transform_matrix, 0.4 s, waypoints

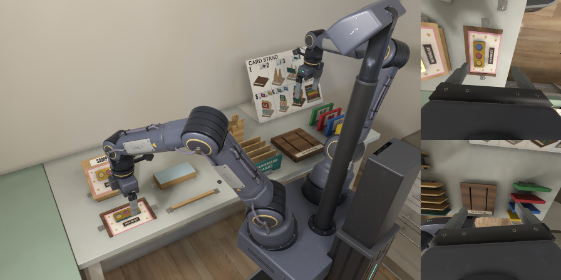R 365 -376 230, 0 0 -100, 0 -100 0, 110. L 398 467 103, 0 0 -100, -99 16 0, 100. Base. Camera -367 803 932, 60 -54 -59, -65 -76 2
right matrix: 1.000 0.000 -0.002 0.365 0.000 -1.000 0.000 -0.376 -0.002 0.000 -1.000 0.230; gripper: 0.110
left matrix: -0.158 -0.987 0.003 0.398 -0.987 0.158 -0.002 0.467 0.001 -0.004 -1.000 0.103; gripper: 0.100
base: 0.000 0.000 0.000

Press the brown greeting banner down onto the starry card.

done
